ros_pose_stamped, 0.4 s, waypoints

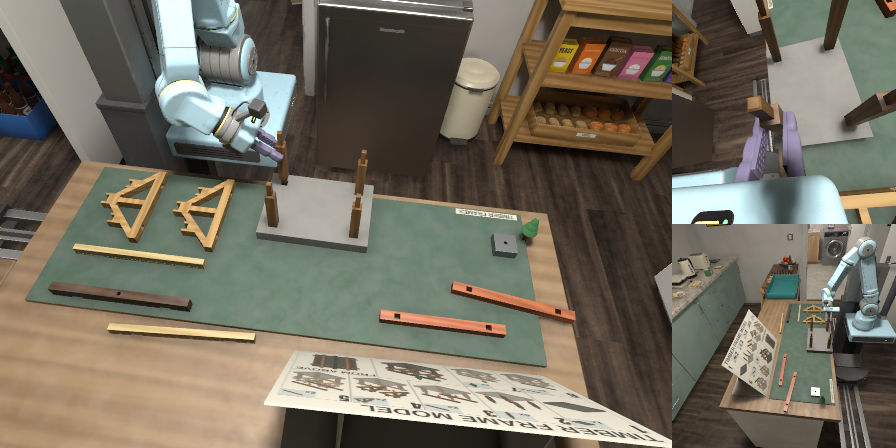R 237 -309 126, 83 -2 -56, -2 -100 1, 17. Camera 396 -907 727, -3 60 -80, 99 11 4
pose: {position: {x: 0.2368, y: -0.3092, z: 0.1262}, orientation: {x: 0.884, y: -0.006, z: 0.468, w: 0.010}}
gripper: {position: 0.0168}

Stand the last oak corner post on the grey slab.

pose: {position: {x: 0.2374, y: -0.3085, z: 0.1245}, orientation: {x: 0.886, y: -0.010, z: 0.463, w: 0.006}}
gripper: {position: 0.0000}
